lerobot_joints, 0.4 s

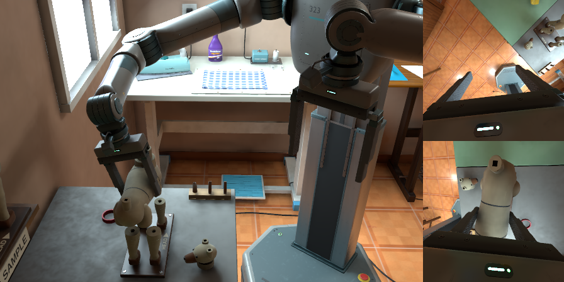R joints 70 37 -78 75 -90 84 3, 666 -244 185, -14 22 -96, 51 -82 -26, 85. L joints 102 43 -88 102 -79 98 -119, 597 232 458, 0 0 -100, 0 -100 0, 128. Torso joints 838. Base. Camera 1258 498 920, -66 -54 -52, -64 77 0
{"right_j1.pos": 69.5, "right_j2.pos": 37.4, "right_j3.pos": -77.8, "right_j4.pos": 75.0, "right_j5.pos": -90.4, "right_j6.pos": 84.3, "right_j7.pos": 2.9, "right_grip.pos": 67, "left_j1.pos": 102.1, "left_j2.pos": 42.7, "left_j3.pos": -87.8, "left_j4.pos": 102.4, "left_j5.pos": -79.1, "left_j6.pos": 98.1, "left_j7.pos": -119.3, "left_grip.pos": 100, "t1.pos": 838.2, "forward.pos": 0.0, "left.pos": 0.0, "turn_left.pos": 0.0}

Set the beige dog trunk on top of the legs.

{"right_j1.pos": 69.1, "right_j2.pos": 36.5, "right_j3.pos": -78.5, "right_j4.pos": 75.5, "right_j5.pos": -90.7, "right_j6.pos": 84.8, "right_j7.pos": -1.2, "right_grip.pos": 60, "left_j1.pos": 102.1, "left_j2.pos": 42.7, "left_j3.pos": -87.8, "left_j4.pos": 102.4, "left_j5.pos": -79.2, "left_j6.pos": 98.1, "left_j7.pos": -119.3, "left_grip.pos": 100, "t1.pos": 838.4, "forward.pos": 0.1, "left.pos": 0.0, "turn_left.pos": 0.0}
